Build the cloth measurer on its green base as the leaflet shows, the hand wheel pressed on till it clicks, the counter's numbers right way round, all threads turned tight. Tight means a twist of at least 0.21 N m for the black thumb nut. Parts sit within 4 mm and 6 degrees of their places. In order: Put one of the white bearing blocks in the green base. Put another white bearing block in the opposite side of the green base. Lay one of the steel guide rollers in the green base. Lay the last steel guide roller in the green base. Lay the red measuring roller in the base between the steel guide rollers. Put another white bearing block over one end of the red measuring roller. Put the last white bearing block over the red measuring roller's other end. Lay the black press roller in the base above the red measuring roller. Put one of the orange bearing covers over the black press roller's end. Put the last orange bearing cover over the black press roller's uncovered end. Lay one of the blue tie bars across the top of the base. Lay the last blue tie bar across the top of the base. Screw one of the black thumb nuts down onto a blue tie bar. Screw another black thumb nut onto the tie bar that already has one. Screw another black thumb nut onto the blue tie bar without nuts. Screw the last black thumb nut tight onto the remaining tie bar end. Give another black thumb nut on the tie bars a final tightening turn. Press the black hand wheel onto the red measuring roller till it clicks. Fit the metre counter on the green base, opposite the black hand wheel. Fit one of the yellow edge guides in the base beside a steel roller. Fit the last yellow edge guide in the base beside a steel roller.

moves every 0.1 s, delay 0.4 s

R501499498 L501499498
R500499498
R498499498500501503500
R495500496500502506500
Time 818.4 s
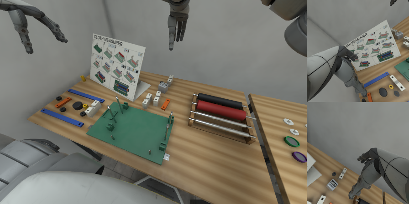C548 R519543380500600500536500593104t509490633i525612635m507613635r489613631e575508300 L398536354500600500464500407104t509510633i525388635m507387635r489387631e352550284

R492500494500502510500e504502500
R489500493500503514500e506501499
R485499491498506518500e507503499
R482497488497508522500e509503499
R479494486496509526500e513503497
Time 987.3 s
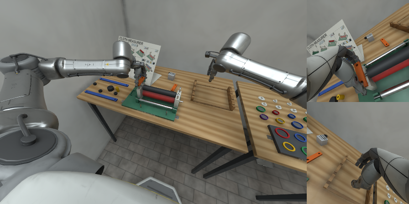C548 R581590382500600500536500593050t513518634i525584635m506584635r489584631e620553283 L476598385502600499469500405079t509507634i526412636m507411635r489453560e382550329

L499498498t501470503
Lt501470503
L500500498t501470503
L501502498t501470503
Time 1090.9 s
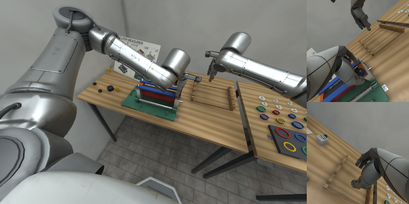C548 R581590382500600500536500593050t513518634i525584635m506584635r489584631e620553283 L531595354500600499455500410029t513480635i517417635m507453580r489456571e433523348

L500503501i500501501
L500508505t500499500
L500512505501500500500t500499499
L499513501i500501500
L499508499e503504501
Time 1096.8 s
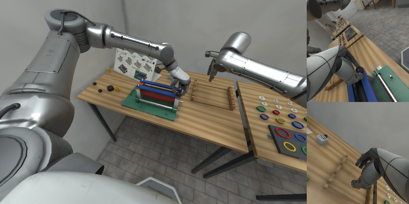C548 R581590382500600500536500593050t513518634i525584635m506584635r489584631e620553283 L531601356500600500407500537011t515468634i517431636m507452568r489454561e427525347

hold
Lt500500499i500500499
Lt500502499i500498499
Lt499506500i500493500m500501504r500501503
Lt499506500i500493500m500502507r500501506
Lt500503500i500496500m499502508r500501506
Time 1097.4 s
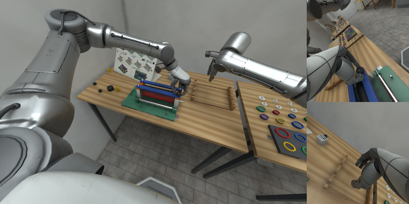C548 R581590382500600500536500593050t513518634i525584635m506584635r489584631e620553283 L531600356500600500407500538014t515471634i516429636m507452568r489454561e427525347

Lm499500507r500501506
Lt500499500i500501500m500499505r500501505
Lm500500503
Lm500500502
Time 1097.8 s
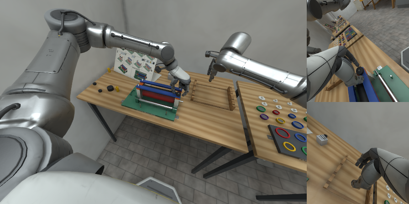C548 R581590382500600500536500593050t513518634i525584635m506584635r489584631e620553283 L531600356500600500407500538022t514476634i516423635m507454575r489455566e427525347

hold
hold
hold
L500499498
L501499498
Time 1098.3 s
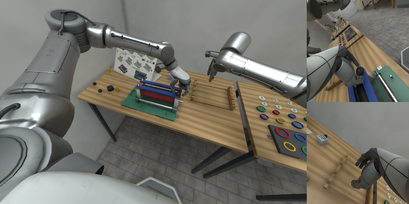C548 R581590382500600500536500593050t513518634i525584635m506584635r489584631e620553283 L531600356500600500407500538021t514475634i516423635m507454580r489456571e427525347

L501499498500501500500
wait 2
R515499493
R531499487
R542500483
R545499482
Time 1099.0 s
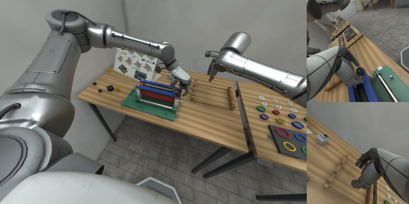C548 R581590382500600500536500593050t513518634i525584635m506584635r489584631e620553283 L531600356500600500408500539021t514475634i516423635m507454580r489456571e428525347

R537500484
R526499489e511496486
R513499494
hold
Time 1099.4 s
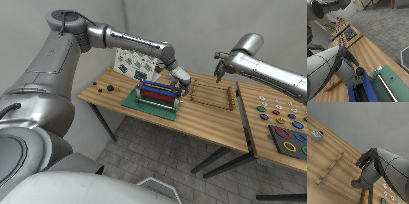C548 R594590377500600500536500593050t513518634i525584635m506584635r489584631e629554273 L531600356500600500408500539021t514475634i516423635m507454580r489456571e428525347

hold
hold
L499499499
hold
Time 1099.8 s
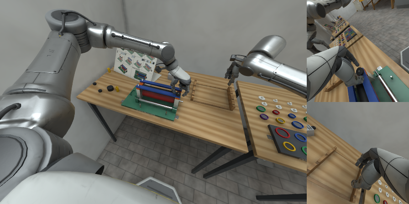C548 R604590373500600500535500593050t513518634i525584635m506584635r489584631e633552268 L531600356500600500408500539021t514475634i516423635m507454580r489456571e427525347

R498499499
R497499500
hold
hold
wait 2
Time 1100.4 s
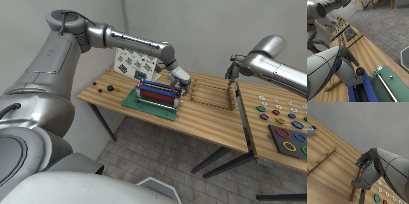C548 R604590373500600500536500593050t513518634i525584635m506584635r489584631e632552268 L531600356500600500408500539021t514475634i516423635m507454580r489456571e427525347

L500499499
Lt501497500i500504500
hold
Lt501497500i500504500
Lt501497500i500504500
Lt500502500i500504500
Li500504500
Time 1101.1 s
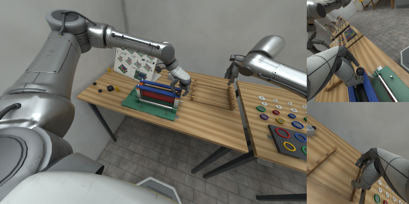C548 R604590373500600500536500593050t513518634i525584635m506584635r489584631e632552268 L531600356500600500408500539019t515474634i517425635m507454580r489456571e428525347

Li500504500
Li500504500
Li500505500
Lt500495500i500505499
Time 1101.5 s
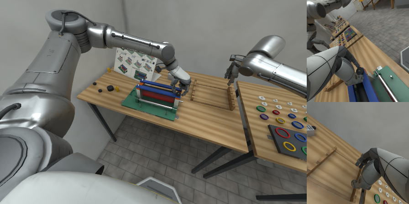C548 R604590373500600500536500593050t513518634i525584635m506584635r489584631e632552268 L531600356500600500408500539016t515474634i517430635m507453580r489456571e428525347

Lt502482496i503517494m500500498r500500498
Lt503469490i505529486m500500496r500500497
Lt502471490i505528487r500500497
L498499498500502501500t503468488i505531484m500500497r500500497
L498499498500512501500t504465486i505534482m500500497r500500497e510510504
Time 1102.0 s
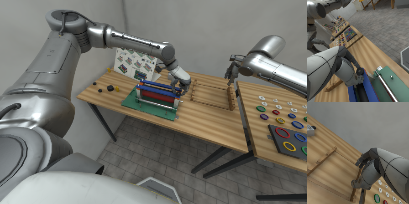C548 R604590373500600500536500593050t513518634i525584635m506584635r489584631e632552268 L531600356500600500408500539014t515473634i517433636m507453580r489456571e428525347

L499499498500524500500t504462484i507538479m500500497r500500497
L499499498500529500500t504462484m500500497r500499497
R499499499 L498499497499528500500t504463484m500500497r500499497
L497499496499518500500t504465485m500500497r500499497e516510503
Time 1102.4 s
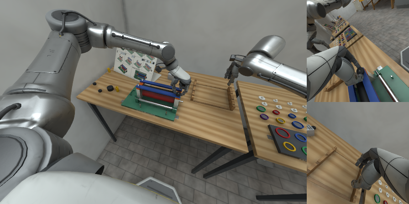C548 R604590373500600500536500593050t513518634i525584635m506584635r489584631e632552268 L531600356499600500409499541011t515471633i517434635m507453576r489456567e429526348

Lt503465485m500500497
L497499496500502501500t503465485m500499497r500499498
Lt503465484
L496499497500503501500t503465484m500499498r500499499
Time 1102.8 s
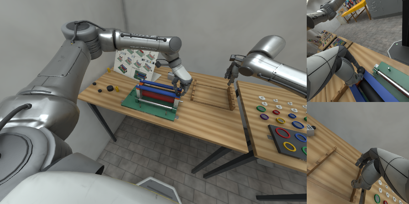C548 R603590373500600500536500593050t513518634i525584635m506584635r489584631e632552267 L531600356500600500431500572009t516468633i517434635m507453572r489455563e435533349

L496499497500511501500t503465484m500499499
L497499496500519500500t503466485i508539478
L497499497500523500500t503466485
L496499497500523501500t503465485
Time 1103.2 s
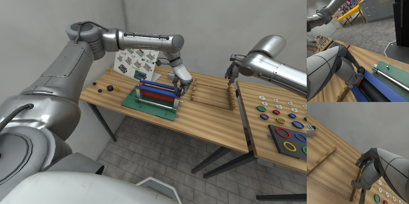C548 R603590373500600500536500593050t513518634i525584635m506584635r489584631e632552267 L531600356500600500433500574009t516468633i517434635m507452568r489454560e436533350

L496499497500515501500t503466485
Lt503466485i508538479
Lt503466485i508538478
Lt503466485i508538479
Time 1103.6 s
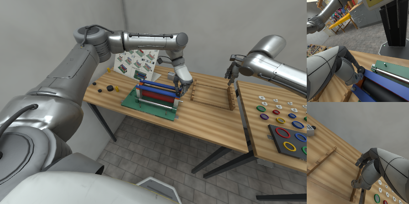C548 R603590373500600500536500593050t513518634i525584635m506584635r489584631e632552268 L532600356500600500455500589009t516468633i517434635m507451567r489454560e443537350

L498499499500500500500t503466485
Lt503466485
Lt503466485i508538478
Lt502466485
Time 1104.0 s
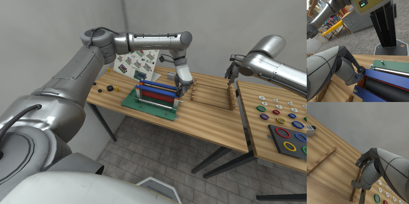C548 R603590373500600500536500593050t513518634i525584635m506584635r489584631e632552268 L532600356500600500462500593009t516468633i517434635m507451567r489454560e444537351

L499499499500500500500t502466485
Lt502466485
Lt503466485i508537479
Lt502466485
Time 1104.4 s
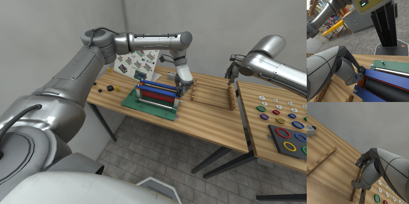C548 R604590373500600500536500593050t513518634i525584635m506584635r489584631e632552268 L532600356500600500461501592009t516468633i517435635m507451567r489454560e445538351

L499499499500500500500t502466485
Lt502466485
Lt502466485
Lt502466485
Lt502466485
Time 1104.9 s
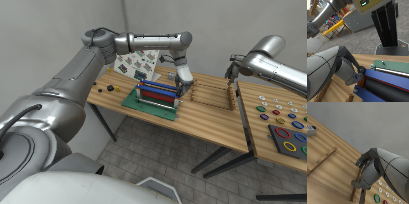C548 R604590373500600500536500593050t513518634i525584635m506584635r489584631e632552268 L532600356501600500460501592009t516468633i517435635m507451567r489454560e445538351

Lt501480493i504522491
Lt500498500i500502500
Lt500501500i500499500
hold
Lt500500499i500500499
hold
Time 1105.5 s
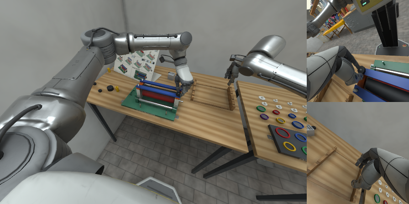C548 R604590373500600500536500593050t513518634i525584635m506584635r489584631e632552268 L532600356501600500460501592010t515469633i517434635m507451567r489454560e445538351

Lt499503500i500497500
Lt499508500i500490500m500501505r500502505
Lt499508501i500489500m500501504r500503507
Lt499504501i500493500m500501509r500502508
Li500498501m500501508r500501506
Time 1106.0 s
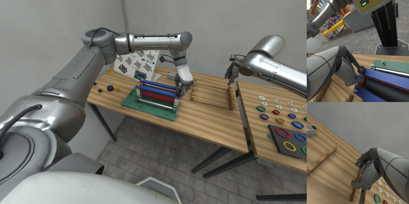C548 R604590373500600500536500593050t513518634i525584635m506584635r489584631e632552268 L532600356501600499461501592014t515471633i516431635m507451567r489454560e445538351

hold
L499491499501501501500m500500503r500500502
L498475498
L492465500501496500500
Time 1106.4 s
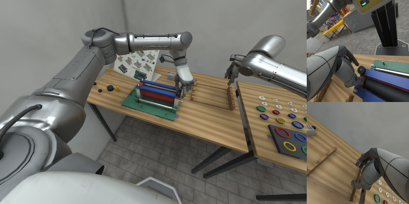C548 R604590373500600500536500593050t513518634i525584635m506584635r489584631e632552268 L532600356501600499461501592025t514478634i516421635m507453577r489457569e445538351

L478466505500488500500e473480496
L464475510499483500500e459482494
L454486513500481500500e451489492
L449495515500481500500e447495489
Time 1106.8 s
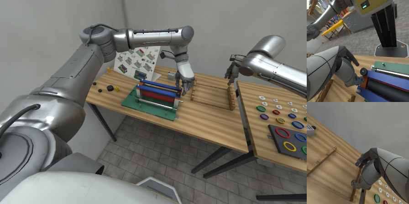C548 R604590373500600500536500593050t513518634i525584635m506584635r489584631e632552268 L531591356500600501459499591024t514478634i517421636m507453580r489457571e443533350

L448499515499482500500e450498487
L448499515499481500500e451498484
L448499515500481500500e454497481
L447499515500482500500e457497479
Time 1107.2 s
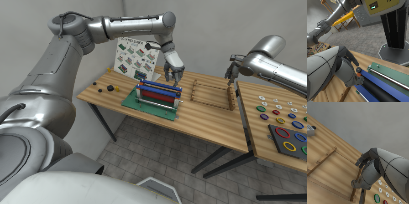C548 R604590373500600500536500593050t513518634i525584635m506584635r489584631e633552268 L513585362500600501436499577024t514478634i517421636m507453580r489457571e422527346

L448499515500482500500e461498478
L448499515500482501500e464498477
L448500515500482501500e468498477
L449499515500481500500e470498476
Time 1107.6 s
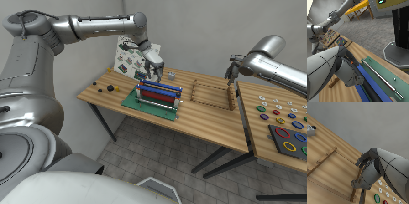C548 R604590373500600500536500593050t513518634i525584635m506584635r489584631e633552268 L490585369500600500417500555024t514478634i517421636m507453580r489457571e400525337

L449499515500481500500e473499476
L448499515500482501500e476500477
L448499515500482501500e480497478
L449499515500481500500
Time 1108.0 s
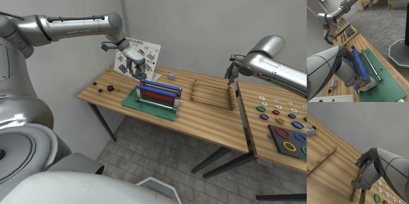C548 R604590373500600500536500593050t513518634i525584635m506584635r489584631e633553268 L468585376500600500405500530024t514478634i517421636m507453580r489457571e384524326

L449499515501482501500
L449499515501482501500
L449498515500481500500
L449499514500481500500
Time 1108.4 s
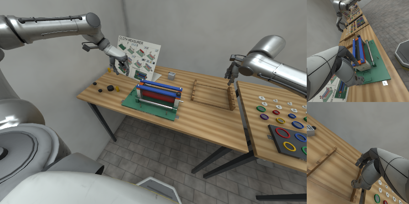C548 R604590373500600500536500593050t513518634i525584635m506584635r489584631e633552268 L445585384500600499400501502024t514478634i517421636m507453580r489457571e373522315

L450501514500482501500
L454506513500482501500
L460514512501481501500
L467526510501481501500
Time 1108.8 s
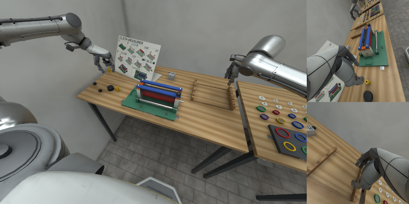C548 R604590373500600500536500593050t513518634i525584635m506584635r489584631e633552268 L422585391501600499404500473024t514478634i517421636m507453580r489457571e367522306

L474537507500481501500
L481544505501482500500
L485548504501482500500e501507505
L488544502501485501500e502508508
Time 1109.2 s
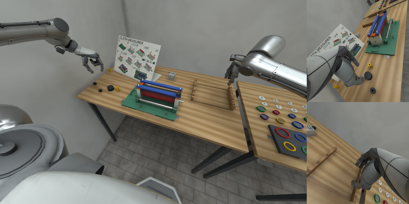C548 R604590373500600500536500593050t513518634i525584635m506584635r489584631e633552268 L404592397500600499415500447024t514478634i517421636m507453580r489457571e364523302

L494533501501492501500e503508509
L499522499501497500500e503507508
Le503503506
L502501498
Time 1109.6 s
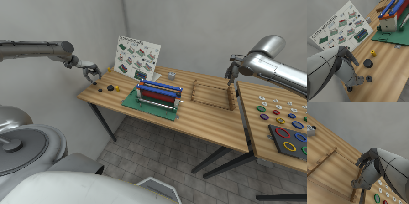C548 R604590373500600500536500593050t513518634i525584635m506584635r489584631e633552268 L396611399500600499432499427024t514478634i517421636m507453580r489457571e364526303

hold
hold
hold
hold
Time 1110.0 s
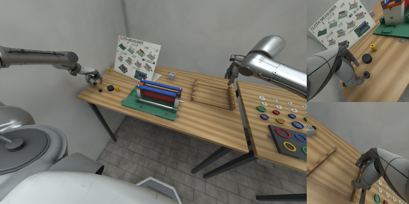C548 R604590373500600500536500593050t513518634i525584635m506584635r489584631e633553268 L395617399500600500434500425024t514478634i517421636m507453580r489457571e364528304

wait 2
L501509498500499501500
L501520498
L500524498500499500500
L500521499
L500518499
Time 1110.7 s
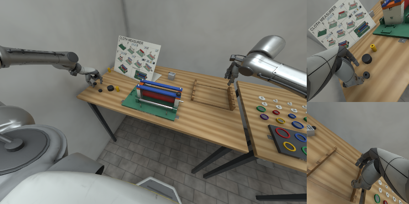C548 R604590373500600500536500593050t513518634i525584635m506584635r489584631e633553268 L395619399500600500434500425024t514478634i517421636m507453580r489457571e365528305

L501514499
L501507498
L501501498
hold
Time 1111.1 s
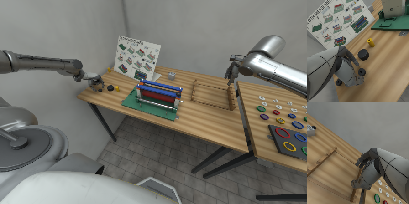C548 R604590373500600500536500593050t513518634i525584635m506584635r489584631e633553268 L395629399500600499435499424024t514478634i517421636m507453580r489457571e366532308

Lt500499500i500503499
Lt501496501i500506500
Lt501496500
Lt501496500i500504500
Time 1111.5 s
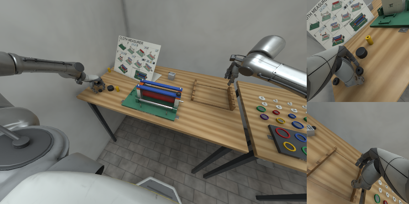C548 R604590373500600500536500593050t513518634i525584635m506584635r489584631e633553268 L395632399500600500435500424024t514478634i517421636m507453580r489457571e366533309

Lt501495500i500506500
hold
Lt501496500i500505500
Lt500500499i500502500
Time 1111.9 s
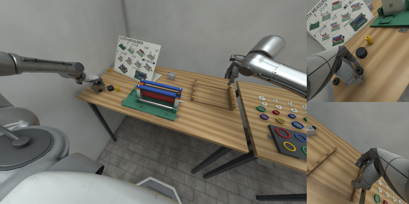C548 R604590373500600500536500593050t513518634i525584635m506584635r489584631e633553268 L395632399500600500435500424017t515474634i517427636m507453580r489457571e366533309

L500499499t501494499i501508498
Lt501487497i502514496m500500497r500500497
Lt502482495i503517494
Lt501483495m500500496r500500497
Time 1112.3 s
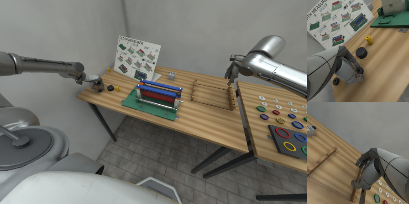C548 R604590373500600500536500593050t513518634i525584635m506584635r489584631e633553268 L395631399500600500435500424013t515471634i517431636m507453580r489457571e366533309

Lt501482495i502517494m500500497r500500497
Lt502482495m500500497r500500497
Lt501482495m500500497r500500497
L502496498t502482495m500500497r500499497
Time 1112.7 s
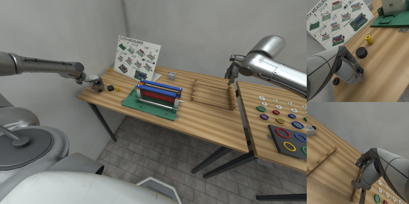C548 R604590373500600500536500593050t513518634i525584635m506584635r489584631e633553268 L395632399500600500435500424010t515469634i518433635m507453576r489457568e366533309

L506484497t502482495m500500497r500499497
L512472496500502500500t502482495m500500497r500499497
L527470492500506500500t502482495m500500497r500499498
L542474488500508500500t502482495m500499497
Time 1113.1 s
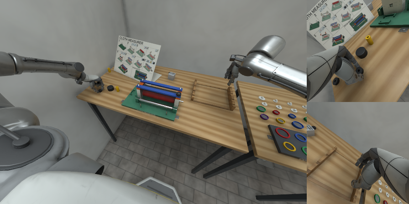C548 R604590373500600500536500593050t513518634i525584635m506584635r489584631e633553268 L395631399500600500435500424010t515470634i517433635m507453573r489456564e366533309

L548477486500509500500t502482495r500498499
L548478486500509500500t501482495
L548478486500509499500t501482495e506493506
L548477486500509499500t501482495
